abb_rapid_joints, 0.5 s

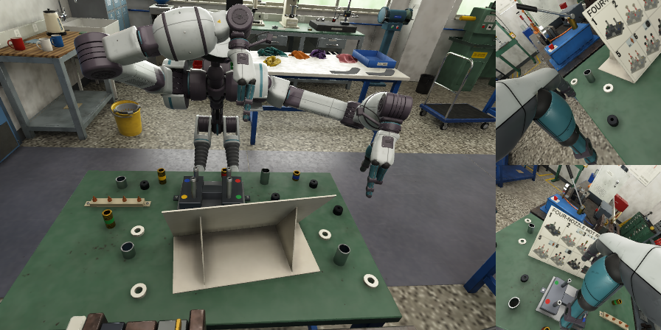R joints 156 21 -75 111 86 -104 89, 592 102 348, 0 0 -100, 100 0 0, 85, tips 21 -14 152, 22 129 153, 9 55 93. L joints 90 73 -25 99 84 -82 4, 731 516 160, -1 -6 -100, -97 26 0, 83, tips 21 14 152, 22 -126 154, 8 -54 93. Torso joints 249. Base. Camera 1422 32 717, -81 9 -58, 7 100 6
T_ROB_R: MoveAbsJ [155.7,20.6,-74.7,111.4,86.4,-104.3,89.2], vmax, fine, tool0;
T_ROB_R: g_MoveTo 85.5;
T_ROB_R: Set_thumb [21.3,-13.9,151.8];
T_ROB_R: Set_index [21.6,129.3,152.6];
T_ROB_R: Set_middle [8.7,54.6,93.1];
T_ROB_L: MoveAbsJ [89.9,73.0,-25.1,98.6,84.4,-81.9,4.2], vmax, fine, tool0;
T_ROB_L: g_MoveTo 83.3;
T_ROB_L: Set_thumb [21.4,13.8,151.8];
T_ROB_L: Set_index [21.9,-125.5,154.1];
T_ROB_L: Set_middle [8.5,-54.4,92.9];
Set_torso [248.5];
Set_base [0.0,0.0,0.0];

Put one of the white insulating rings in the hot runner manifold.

T_ROB_R: MoveAbsJ [155.5,20.6,-74.8,111.5,86.3,-104.2,89.3], vmax, fine, tool0;
T_ROB_R: g_MoveTo 85.7;
T_ROB_R: Set_thumb [21.2,-13.5,151.9];
T_ROB_R: Set_index [22.2,129.5,152.6];
T_ROB_R: Set_middle [8.7,54.6,93.0];
T_ROB_L: MoveAbsJ [96.1,72.8,-32.4,97.6,83.8,-80.7,2.9], vmax, fine, tool0;
T_ROB_L: g_MoveTo 83.8;
T_ROB_L: Set_thumb [21.4,13.5,151.9];
T_ROB_L: Set_index [21.7,-129.6,152.5];
T_ROB_L: Set_middle [8.0,-54.8,92.7];
Set_torso [250.0];
Set_base [0.0,-0.2,0.0];
